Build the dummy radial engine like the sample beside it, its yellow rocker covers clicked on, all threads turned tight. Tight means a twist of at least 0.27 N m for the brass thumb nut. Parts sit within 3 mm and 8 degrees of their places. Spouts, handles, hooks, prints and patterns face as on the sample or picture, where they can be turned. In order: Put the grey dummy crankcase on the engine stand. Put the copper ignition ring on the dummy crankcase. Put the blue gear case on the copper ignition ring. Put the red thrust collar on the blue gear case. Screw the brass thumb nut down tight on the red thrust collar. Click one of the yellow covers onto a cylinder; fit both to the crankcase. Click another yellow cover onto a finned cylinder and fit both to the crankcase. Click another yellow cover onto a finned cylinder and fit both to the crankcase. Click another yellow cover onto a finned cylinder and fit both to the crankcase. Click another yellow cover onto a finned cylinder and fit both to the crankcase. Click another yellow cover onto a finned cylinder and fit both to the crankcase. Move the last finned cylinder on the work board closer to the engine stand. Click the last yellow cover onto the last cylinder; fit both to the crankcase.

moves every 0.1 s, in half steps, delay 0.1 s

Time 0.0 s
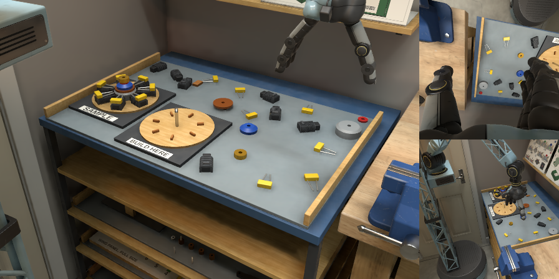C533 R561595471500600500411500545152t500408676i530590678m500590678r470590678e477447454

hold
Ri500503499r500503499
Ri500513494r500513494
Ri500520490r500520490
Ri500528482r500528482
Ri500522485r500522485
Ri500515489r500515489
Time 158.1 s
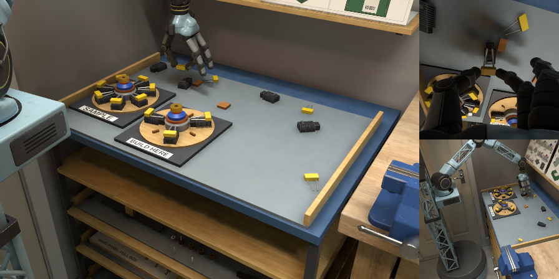C533 R474653612500600500591500459031t500470676i530594676m500524678r470595676e395524553

R506540506500496500500
R504538502
R502532499
R500520500
R500512500
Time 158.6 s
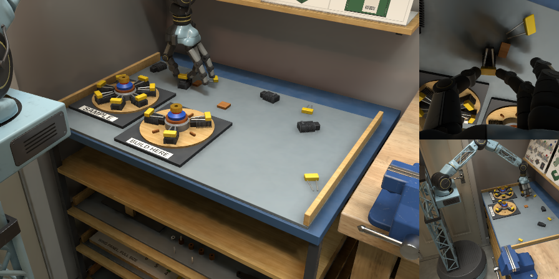C533 R475662613500600500592500461031t500470676i530594676m500524678r470595676e398529555

R500508500
R500508500
R499506498
R499508498
hold
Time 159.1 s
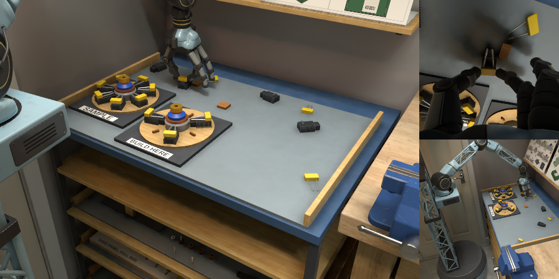C533 R475663613500600500592500461031t500470676i530594676m500524678r470595676e398530555

hold
hold
R500506500
R501506502
hold
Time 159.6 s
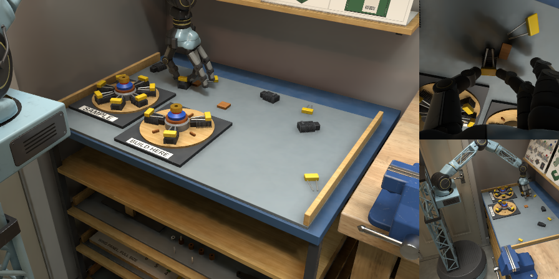C533 R475664613500600500592500461031t500471676i530594676m500524678r470595676e398530555

R497506499
R496506498
R495506496
R498506497
R500506496
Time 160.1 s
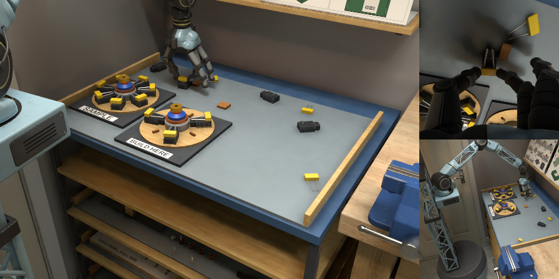C533 R474664613500600500592500461031t500471675i530594676m500525678r470595676e398530555

R502506496
R503506498
hold
R503506501
hold
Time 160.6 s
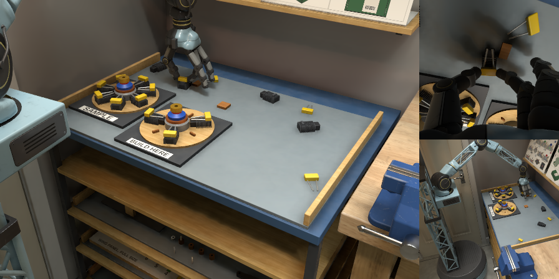C533 R475664613500600500592500461031t500471675i530594676m500525678r470595676e398530555

R501504502
hold
R499506498
hold
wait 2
R500500500
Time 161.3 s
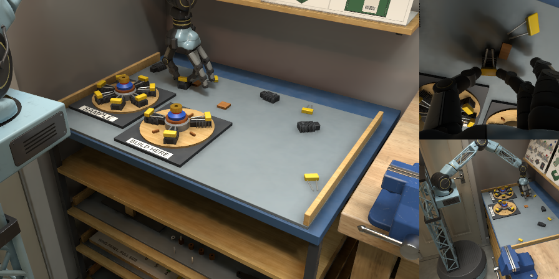C533 R475664613500600500592500461031t500471675i530594676m500525678r470595676e398530555

R500496500
R501494497
R500494496500498500500
R498494492
R498498492500498500500
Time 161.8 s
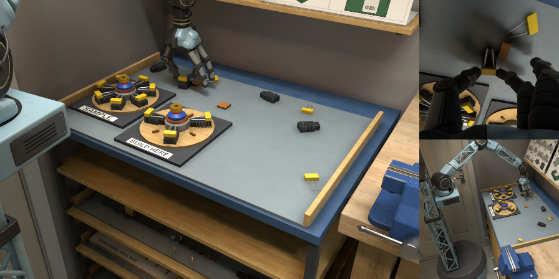C533 R475663612500600500593500462031t500471676i530594676m500524678r470595676e398529555

R499500494500498500500
R500504496
R501506497
R500506500
R500506500e495508503
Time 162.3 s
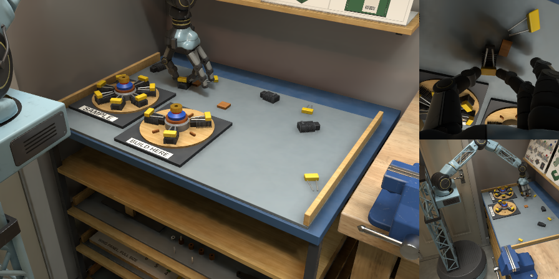C533 R474663611500600500593500463031t500471676i530594676m500524678r470595676e398529554

R500506500
hold
hold
R500502500
Rt500508497m500489497
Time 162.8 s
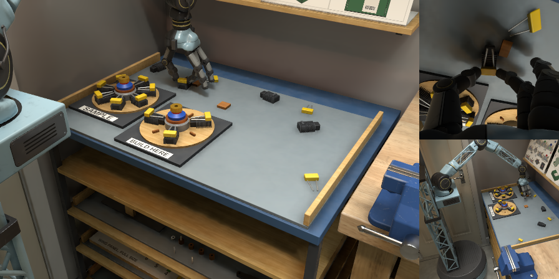C533 R474664611500600500593500463031t500471676i530594676m500524678r470595676e397530555

hold
R500502500
hold
hold
R500502500t500515496i500505498m500478493r500504498
Rt500524491m500464484r500505497
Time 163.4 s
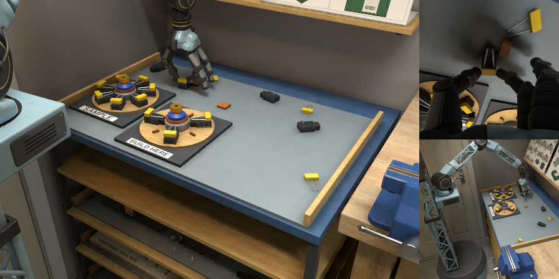C533 R474664611500600500593500463031t500471675i530594676m500525678r470595676e398530555

R500504500t500529488i500503499m500458479r500503498
R500506500i500499500r500499500
R500510500i500497501r500497501
R500514500i500497501
R500518500r500498501
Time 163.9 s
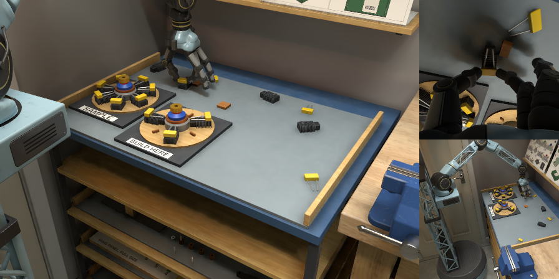C533 R474665611500600500593500463029t500472675i530596675m500524678r470597675e398530555

R500520500
R500524500
R500524500t500527489i500499501m500457478r500499501
R500524500
hold
hold
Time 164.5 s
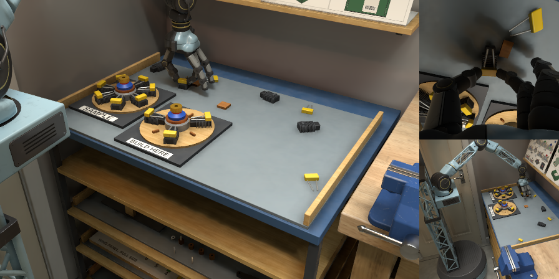C533 R474665611500600500593500463028t500473674i530595677m500524677r470595676e398530555

hold
R500516500t500523492m500463483
R500506500t500520493m500467486
R500486500t500518494m500470488
R501462497t500517495m500472489
R499436487500502500500t500516495m500474490
R494420471500506500500t500515496m500475491e475442473
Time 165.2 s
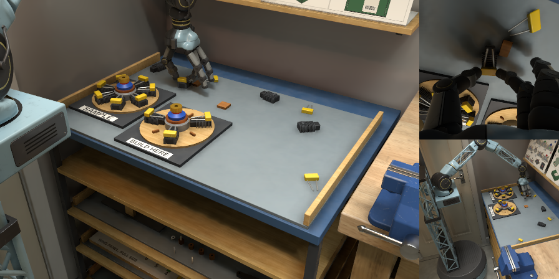C533 R474660611500600500593500463029t500472675i530595677m500524677r470595676e397525553

R488420449500512500500m500476491e466432466
R483426431500516500500t500515496m500477492
R480438412500518500500t500515495m500478492
R478454399498522501500
R475474394497524499500
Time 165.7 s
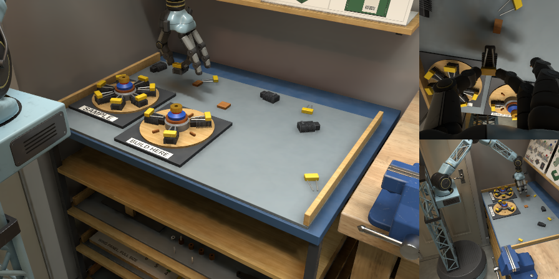C533 R470642595500600501587501451030t500471675i530595677m500524677r470595676e389506542

R475486394497524499500e469452463
R475494391498522501500e474458464
R477498390498524501500m500479492
R476502393498524501500
R476500393497524499500
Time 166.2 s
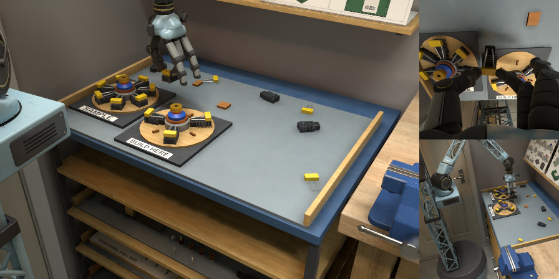C533 R464639567500600501575501434030t500471675i530595677m500524677r470595676e383494531

R475500391497524499500
R475500391498524501500e490466464
R476500393498524501500
R477500398498522501500
R478500411498518501500m500479493
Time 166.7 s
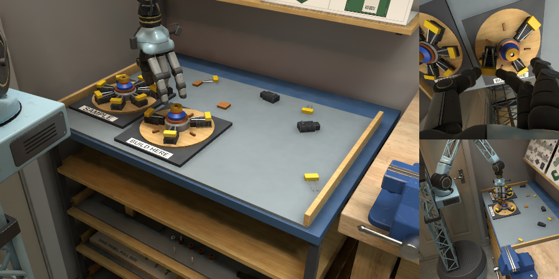C533 R457640540500600501559501419030t500471675i530595677m500524677r470595676e382484520

R485502428497516499500
R491512454497512499500
R495524475
R498532489
R501534497
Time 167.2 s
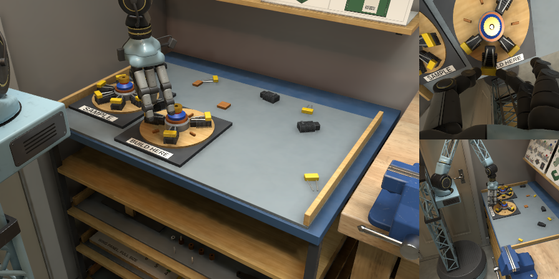C533 R454643526500600500551500414030t500471675i530595677m500524678r470595676e385482519

R498530501
R500522500
R500510500
hold
hold
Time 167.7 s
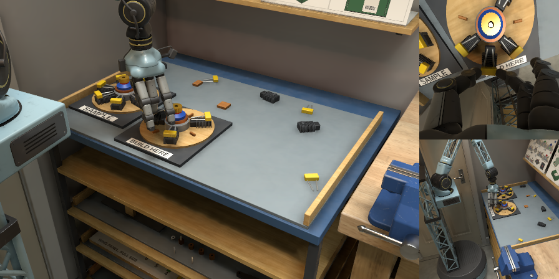C533 R454648526500600500551500414030t500471675i530595677m500524678r470595676e387485522

hold
hold
R501518497504502502500e520508507
R500536496508502505500e544512511
R500546496508502505500e560514511
R501542497508500505500e559512509
